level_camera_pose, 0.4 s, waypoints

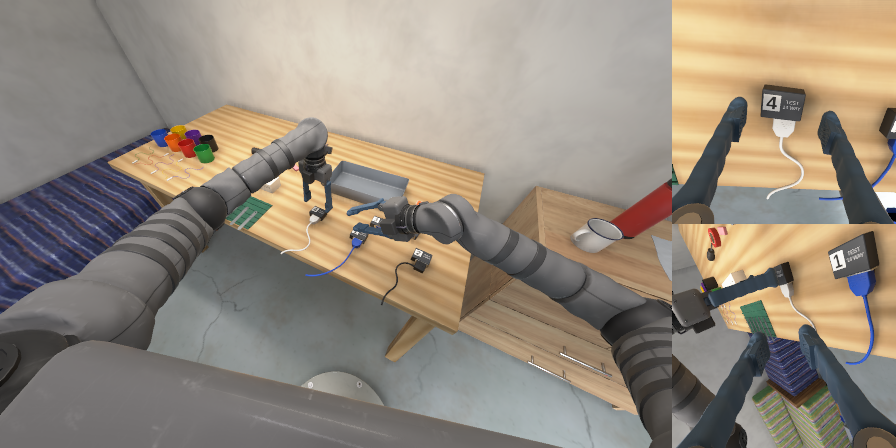R 58 470 418, -65 57 50, 38 82 -43, 33. L -64 554 575, 0 100 0, 82 0 -57, 79. Camera 1423, 0 76 65, 100 0 0
R514617354435557550538582457033 L484639394500600500582500443079

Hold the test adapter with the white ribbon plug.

L484651394500600500584500446079
